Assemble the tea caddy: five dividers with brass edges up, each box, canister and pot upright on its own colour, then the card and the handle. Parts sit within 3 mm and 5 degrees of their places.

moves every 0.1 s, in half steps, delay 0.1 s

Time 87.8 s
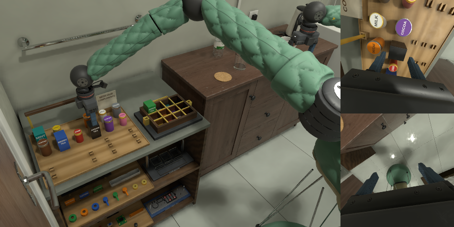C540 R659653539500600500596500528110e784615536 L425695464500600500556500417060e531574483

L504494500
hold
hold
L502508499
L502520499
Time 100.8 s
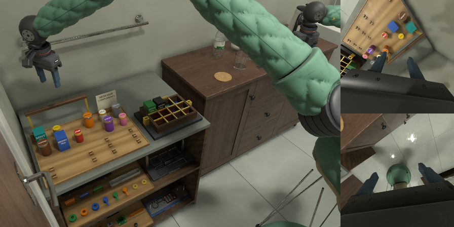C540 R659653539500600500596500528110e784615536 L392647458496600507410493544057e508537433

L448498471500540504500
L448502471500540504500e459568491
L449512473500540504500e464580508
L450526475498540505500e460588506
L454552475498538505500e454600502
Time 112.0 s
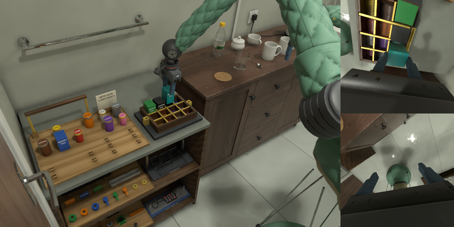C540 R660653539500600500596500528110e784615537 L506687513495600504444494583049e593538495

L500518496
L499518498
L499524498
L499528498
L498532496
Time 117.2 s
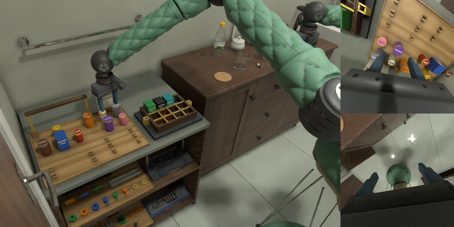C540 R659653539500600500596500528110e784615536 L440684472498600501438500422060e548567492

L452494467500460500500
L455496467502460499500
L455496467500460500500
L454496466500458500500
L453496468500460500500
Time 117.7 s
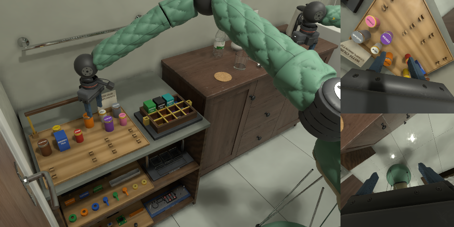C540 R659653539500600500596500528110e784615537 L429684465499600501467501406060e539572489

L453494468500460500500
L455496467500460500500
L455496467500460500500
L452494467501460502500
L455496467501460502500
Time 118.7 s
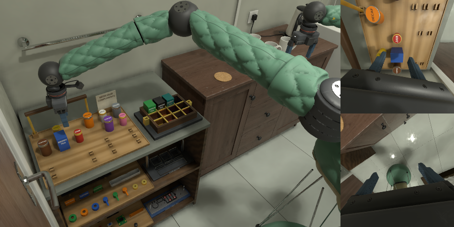C540 R659653539500600500596500528110e784615536 L401685448500600500542500409060e516589473

L473544480500474500500
L487542489
L497526495501494502500
L502508499
L504500498
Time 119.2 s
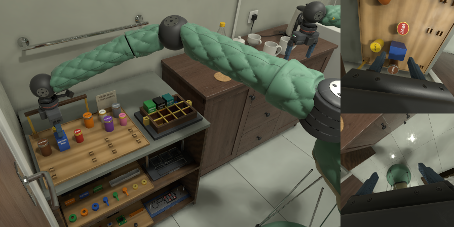C540 R659653539500600500596500528110e784615536 L396695445501600500556500417060e512596470

hold
hold
hold
hold
L504494500
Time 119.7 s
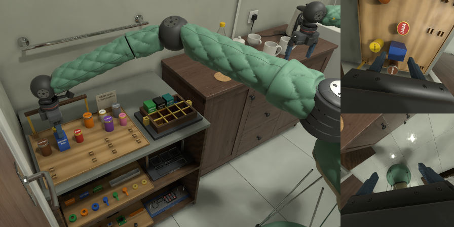C540 R659653539500600500596500528110e784615536 L396695445500600500556500417060e512597470

L506492499
L506492499
hold
hold
L502508499
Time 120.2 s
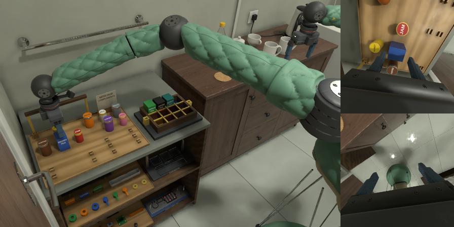C540 R659653539500600500596500528110e784615536 L397695445500600500556500417060e512596470

L499522498498500501500
L499536498
L502540499
L504532498
L504520498
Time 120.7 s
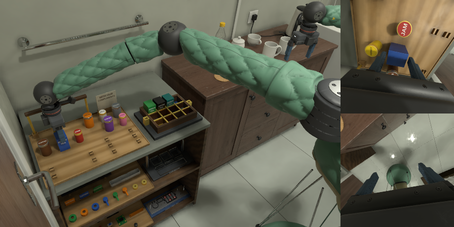C540 R659653539500600500596500528110e784615536 L396704445500600499556499417060e511602469

hold
L503498501
L503496501500500500487
hold
hold
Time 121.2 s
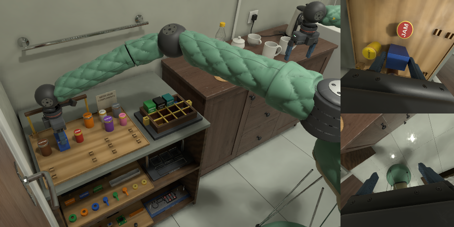C540 R659653539500600500596500528110e784615536 L396705445500600499556499417058e511603469

hold
L503496496500500500496
hold
hold
hold
Le492496489
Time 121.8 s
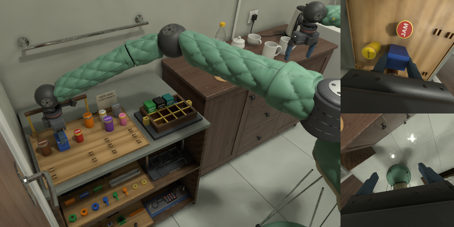C540 R659653539500600500596500528110e784615536 L396705445500600499556499417048e511603469

Le485476481
Le483470477
Le483474477
Le485474476
Le480474472
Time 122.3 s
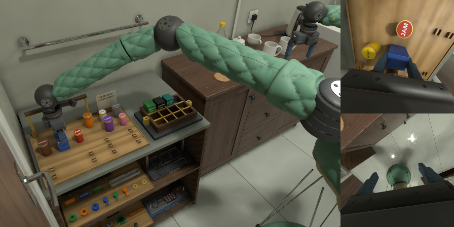C540 R659653539500600500596500528110e784615536 L396705444500600499556499417049e508595465

L502486499
L502472499
L503446501
L503416501e508462502
L503392501
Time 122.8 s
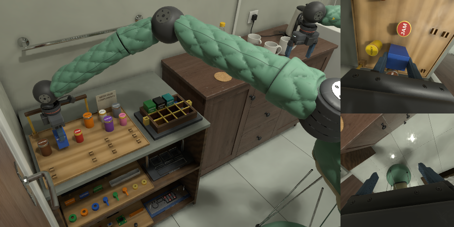C540 R659653539500600500596500528110e784616536 L396698445500600499556499417048e507586462

L505388497
L515394506
L533408519
L556432536
L580450552
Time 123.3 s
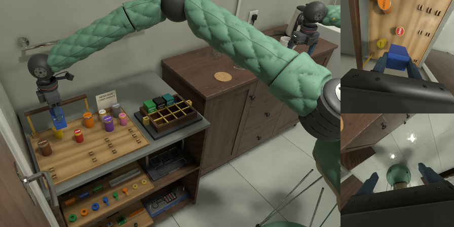C540 R659653539500600500596500528110e784615536 L402672449500600500556500417048e517566467

L596470560
L600482559e578472560
L600492559e575478555
L599496560e577484554
L598498563
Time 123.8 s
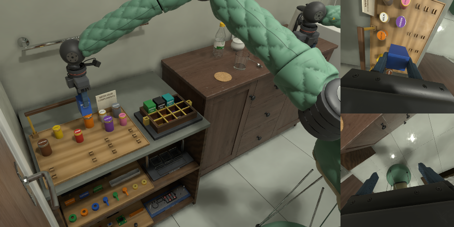C540 R659653539500600500596500528110e784616536 L425668462500600499556500417048e534556478

L598496563
L600496562
L600496562
L598496559e584494541
L599496560
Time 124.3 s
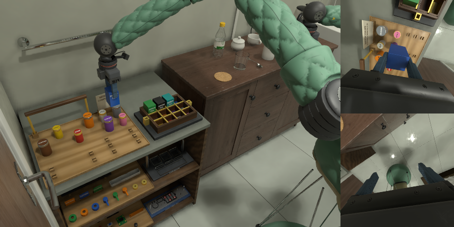C540 R659653539500600500596500528110e784616537 L450668478500600499556499417048e557550490

L599494560
L599496560
L600498562e592504532
L596498560e587504526
L598498563
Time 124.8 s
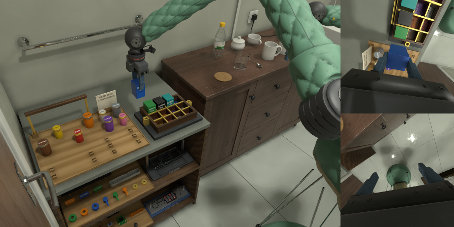C540 R659653539500600500596500528110e784615537 L476668494500600499556499417048e581547497

L596496560
L597498561
L597500561e588514516
L593508559
L592520557
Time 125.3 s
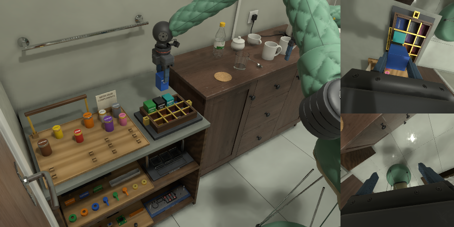C540 R660653539500600500596500528110e784615537 L502668510500600499556499417048e606546501

L576544548e539516509
L556564536e501514506
L527572517e483528514
L512578505e477548521
L500558500
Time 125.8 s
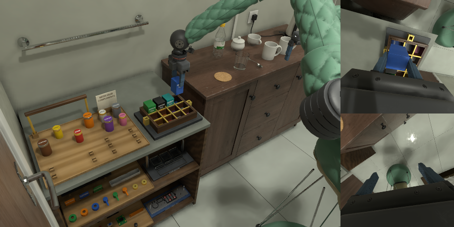C540 R660653539500600500596500528110e783615537 L517683519500600499556499417048e616549502

L499540498
L498516496
hold
hold
hold
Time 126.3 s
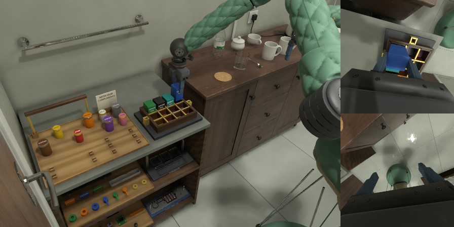C540 R660653539500600500596500528110e784615537 L518690520500600499556499417048e613553505

hold
hold
hold
L496500497
hold
hold
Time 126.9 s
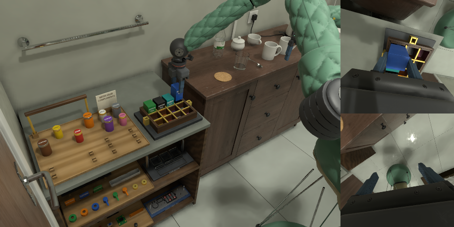C540 R660653539500600500596500528110e784615537 L517691520500600499556499417048e612554505

L498498496
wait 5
L498504496
L498510496
L499516498
L499520498
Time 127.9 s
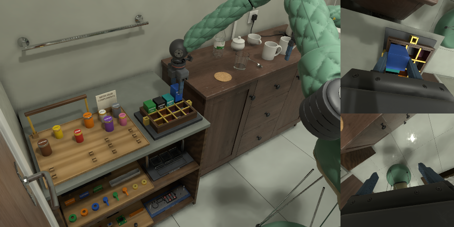C540 R660653539500600500596500528110e784615537 L517692519500600499556499417048e612554505

L499524498
L498528496
L499530498
L499530498
L499522498
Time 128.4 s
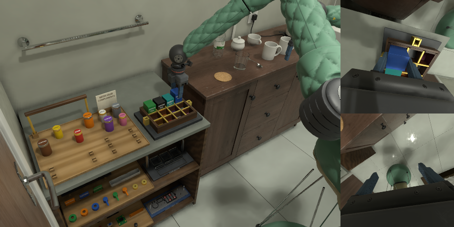C540 R660653539500600500596500528110e784615537 L517699519500600499556499417048e610559507

L498512496
hold
L499500498
L499500498
hold
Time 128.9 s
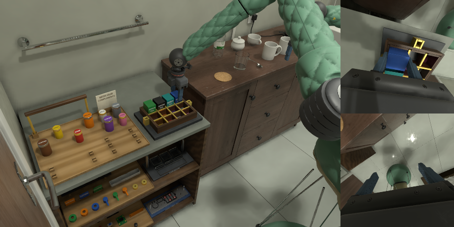C540 R660653539500600500596500528110e784615537 L517702520500600499556499417048e609561507

hold
L499500498500502500510
L499500498500502500509
hold
hold
hold
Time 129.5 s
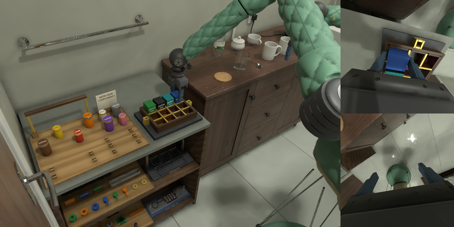C540 R660653539500600500596500528110e784615537 L517703520500600499555499417057e609561507

hold
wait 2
L498484496502498499500
L494468494e496494497
L480446484500490500500e494482494
L460432472501482502500
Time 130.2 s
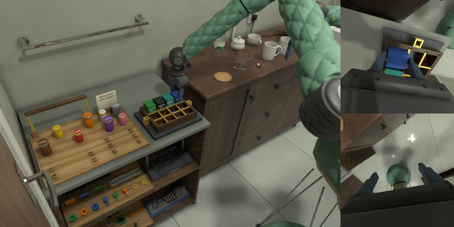C540 R660653539500600500596500528110e784615537 L516700519500600499556499417057e609559507

L439438458502472504500
L422454449502464504497
L416474441502460504500
L417486443502460504500e439522501
L413492440502458504500e431524499
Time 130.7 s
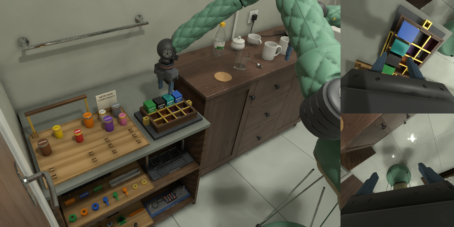C540 R660653539500600500596500528110e784615537 L498687508498600501578502437054e597554504

L414494442503460505500e431528499
L414498442503460505500e431532499
L417498443505460504500
L416500441505460504500
L414498442505460504500
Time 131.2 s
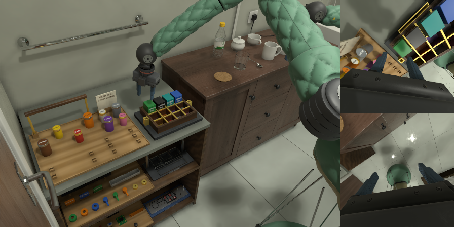C540 R660653539500600500596500528110e784615536 L478686495494600502594506466054e583557503

L414498442505460504500e428536489
L417498443504460503500e429534486
L417496443505460504500e431536485
L419496444505460504500e432536484
L417496443506460503500
